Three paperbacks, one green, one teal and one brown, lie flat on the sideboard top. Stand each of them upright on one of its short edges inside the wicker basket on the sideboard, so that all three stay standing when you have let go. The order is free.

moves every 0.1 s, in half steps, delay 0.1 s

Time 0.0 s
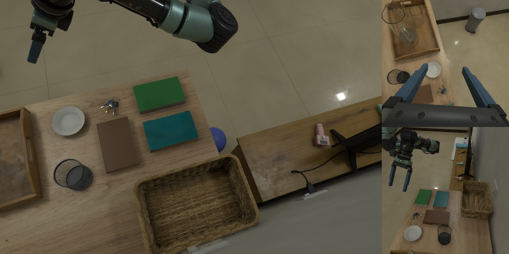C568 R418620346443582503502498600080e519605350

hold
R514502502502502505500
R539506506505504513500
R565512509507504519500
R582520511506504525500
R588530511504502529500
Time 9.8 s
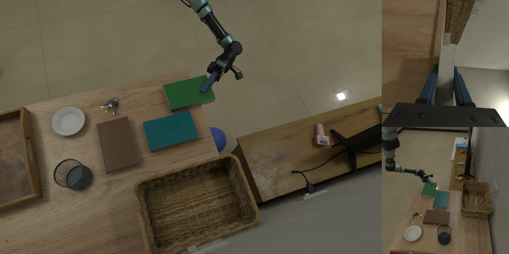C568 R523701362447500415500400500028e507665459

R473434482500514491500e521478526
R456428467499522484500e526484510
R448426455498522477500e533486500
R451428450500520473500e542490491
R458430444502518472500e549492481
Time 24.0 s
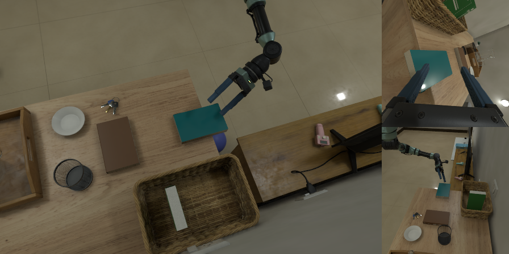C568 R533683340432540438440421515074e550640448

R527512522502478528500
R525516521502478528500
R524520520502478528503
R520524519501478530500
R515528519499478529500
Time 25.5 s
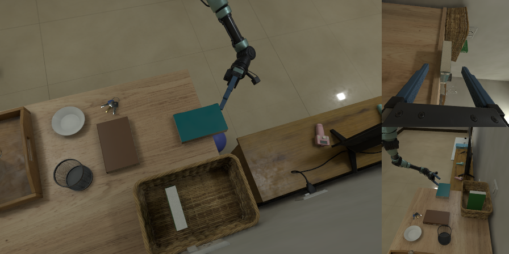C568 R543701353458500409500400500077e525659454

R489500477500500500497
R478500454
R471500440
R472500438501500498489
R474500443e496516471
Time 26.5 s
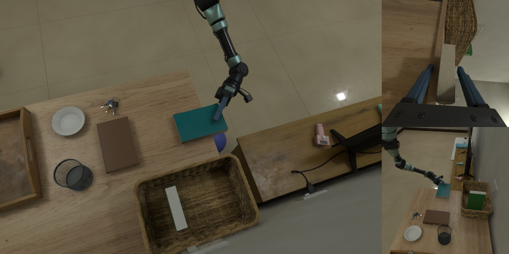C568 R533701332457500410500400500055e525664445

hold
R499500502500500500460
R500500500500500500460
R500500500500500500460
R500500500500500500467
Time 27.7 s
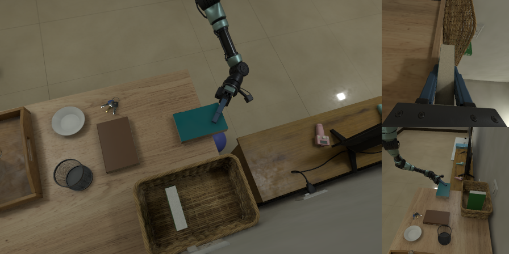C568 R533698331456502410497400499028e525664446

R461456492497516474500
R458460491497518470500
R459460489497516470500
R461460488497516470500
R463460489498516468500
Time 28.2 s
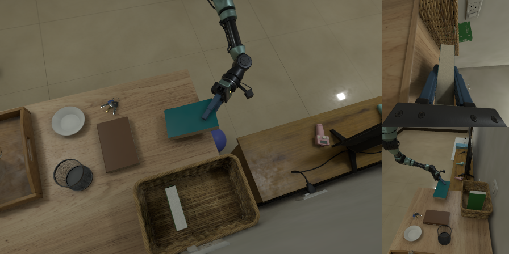C568 R522686329446515417470405502028e533656450

R467458486498516468500
R468456484498516468500e547462485
R468456483496514467500e550456480
R475452479496512467500
R478448476496512467500
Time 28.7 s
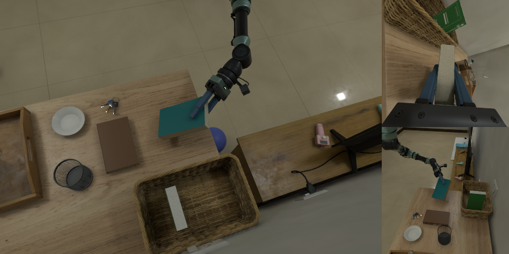C568 R513675324442532425441420510028e548644447

R482446473496510467500
R487440467494508466500
R494434462494506466500e547394439
R505428453492502467500
R514422444490498466500
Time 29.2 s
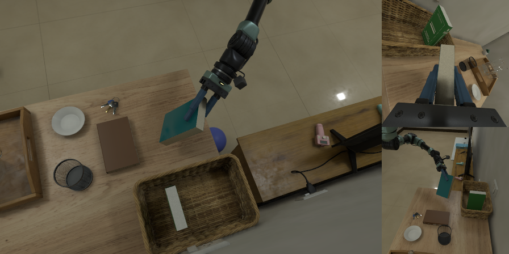C568 R510659315450548428419445519028e564618433

R519424434492494467500e511414432
R522430422495488469500e500450427
R524444414499482470500e494472417
R521458410500478473500e488478410
R519474411503474475500
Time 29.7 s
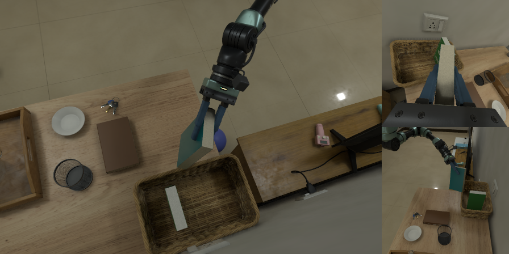C568 R515641294475557422404474512028e567597413

R516486412508470479500
R513496413509468482500
R510504416511468483500
R507512426511470486500
R505514438512472488500
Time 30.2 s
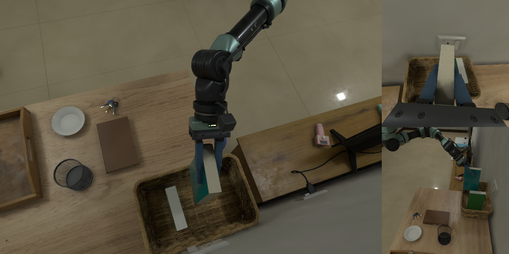C568 R518638269508565424402493484028e557592383

R507512454509478491500
R505510471505486494500
R506508487504492497500
R504504497
hold
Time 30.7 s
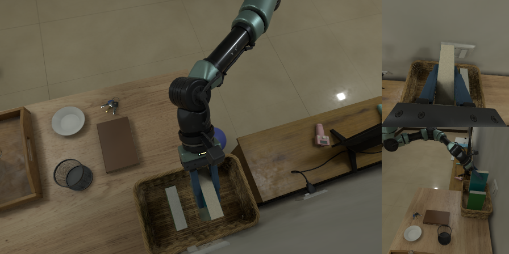C568 R519640260523568430405500469028e545591368

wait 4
R501500503
hold
hold
hold
R500528500e499508497
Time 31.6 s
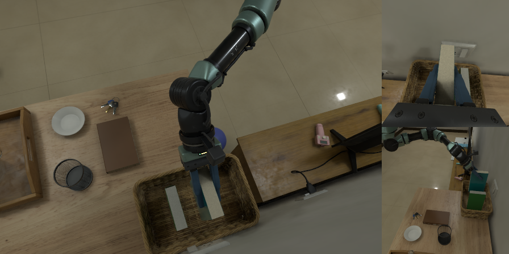C568 R519641260522568430405500469028e545592368

R500562500e498522495
R500582500e497540492
R499588502
R501580503
R499566502
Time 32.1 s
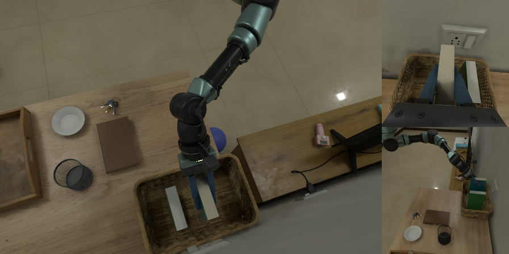C568 R519658260523568430405500469028e544600367

R499548502
R499534502
R499524502
R499520502
hold
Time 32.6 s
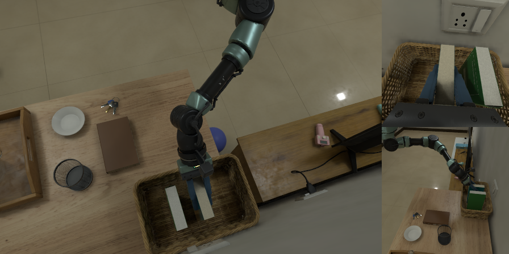C568 R519670260522568430405500469028e543607366

R501516503
hold
hold
R500500500
hold
hold
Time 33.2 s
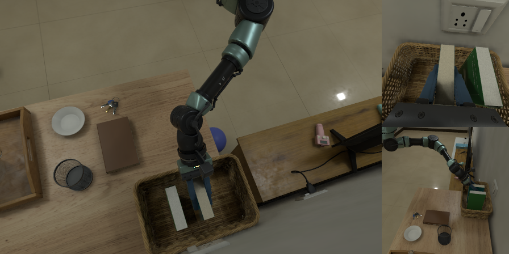C568 R519670260522568431405500469028e543608366

R500500500
R500498500500500500500
hold
hold
hold
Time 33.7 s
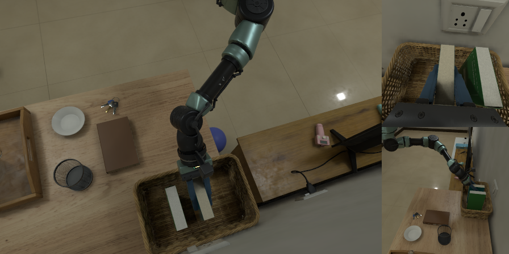C568 R519670260522569431405500469028e543607366

hold
R500500500500500500520
hold
hold
hold
R497492510
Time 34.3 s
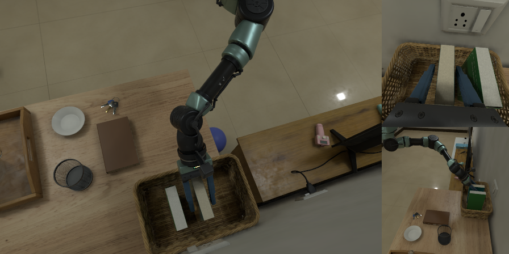C568 R519670260522569431405500469048e543607366

R493476528
R485454540500502500500
R478434545502506501500
R470438539504514502500
R460460523508524502500
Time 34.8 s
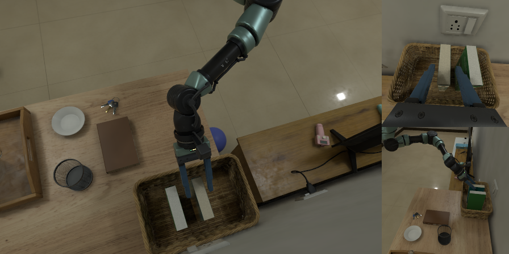C568 R515659269519569430404500473048e548602370

R452478512510532503500
R451486510509536504500
R450490511507536503497e504482506
R448492515507536503500e499480502
R446498516507536503500
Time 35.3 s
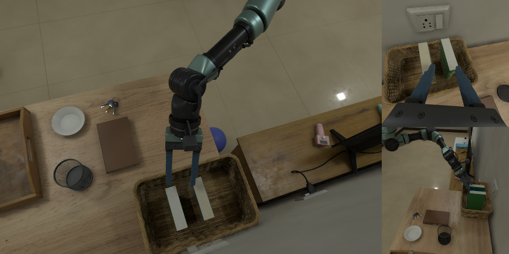C568 R502653273497575433400499504045e550595373

R445502518505536503500
R443508521505536503500
R441516525505536503500
R440522527504536502500
R437528529504536502500
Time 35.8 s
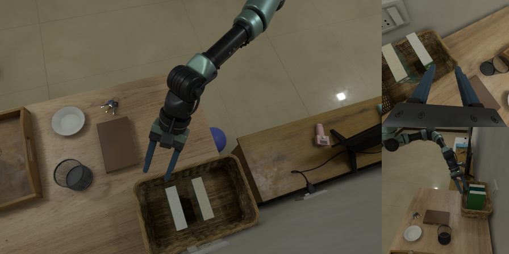C568 R486656278473578443407495537045e550595373

R435536533502536501497
R434540535499536502500
R431544538499536502500
R430548539499536502500
R432550540499536502500
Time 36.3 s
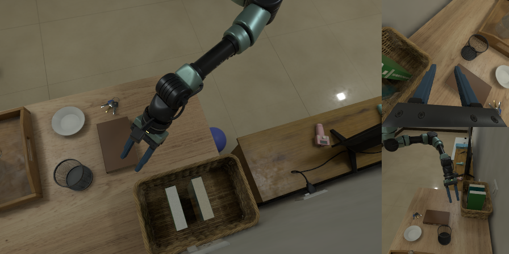C568 R467666288455577456426494567042e548603370

R429550541497536501500
R429550541496534500500
R428552543496534500500
R433552543495534502500
R439548539495532502500
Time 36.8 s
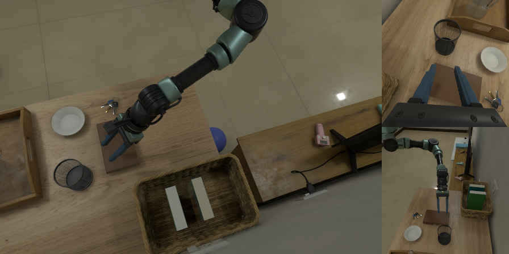C568 R447681299442576471452497588042e542614365

R450540534496524500500
R461528526496518500500
R478516514497512501500
R492508507
R499502502
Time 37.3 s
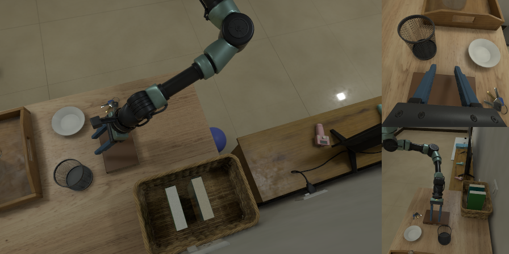C568 R437689306437575480469500595042e536621363

hold
hold
R497508496502500492507
R492516494504500482518
R489520495506500478500
R491524496509500478511
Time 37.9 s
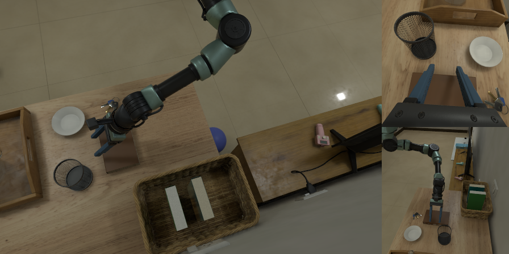C568 R436691306441579481469500595057e532619360

R491528496508500479500
R491532496506500483500
R496534498503500490500
R502532501
R520518505
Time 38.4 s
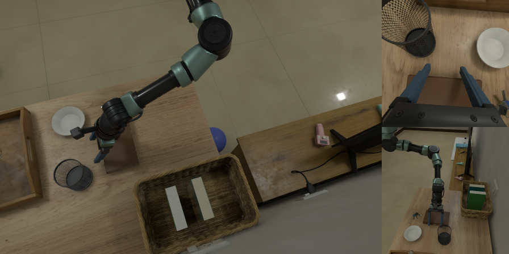C568 R434699305455588486469499595068e521617353

R542506509
R566500514
R583500518
R590502517
R590502517
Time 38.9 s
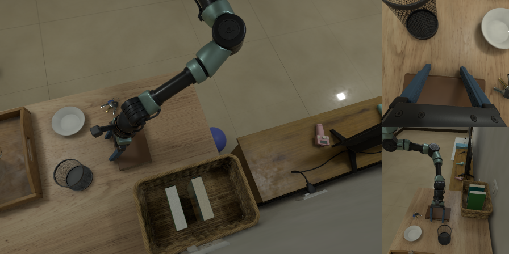C568 R447701308455588486469500595068e532618359

R589500519
R589500519
R590500517
R590502517
R589502519
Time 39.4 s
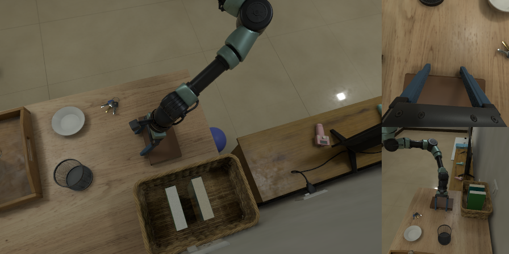C568 R472701313455588486469500595068e548616373

R589502519
R590502517
R588500516
R585500517
R580500514
